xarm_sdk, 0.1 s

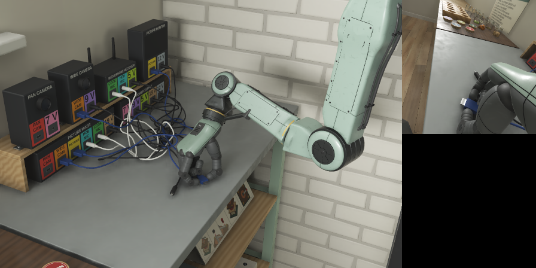R 419 17 -3, -22 13 -97, 51 86 0, 12, tips 23 34 128, 23 78 130, 8 53 89, -14 49 80. Base. Camera -47 1004 707, 39 -80 -46, -90 -45 2
arm.set_servo_cartesian([419.5, 17.0, -2.9, -179.9, -14.8, 149.5])
arm.set_gripper_position(86)
arm.move_thumb(22.9, 34.5, 128.5)
arm.move_index(23.3, 77.8, 130.4)
arm.move_middle(8.2, 52.7, 89.1)
arm.move_ring(-13.5, 48.7, 79.7)
base.move(0.0, 0.0, 0.0)

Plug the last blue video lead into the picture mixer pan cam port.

arm.set_servo_cartesian([418.8, 17.2, -7.0, -179.9, -15.0, 149.5])
arm.set_gripper_position(56)
arm.move_thumb(22.0, 36.6, 128.4)
arm.move_index(23.3, 72.8, 130.4)
arm.move_middle(8.1, 52.3, 88.9)
arm.move_ring(-13.6, 48.6, 79.1)
